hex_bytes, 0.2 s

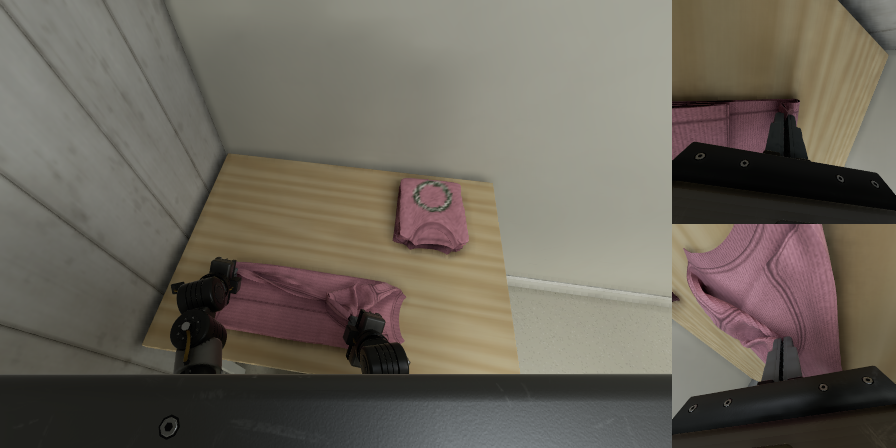R 44 793 210, -21 79 58, -30 51 -81, 2. L -279 796 342, -3 80 60, 20 -59 79, 4. Base. Head 0 58. Camera 826, 0 85 53, 100 0 0

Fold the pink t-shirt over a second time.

8007ED7E1800800800C828108017E5800800800C8F800800800800800
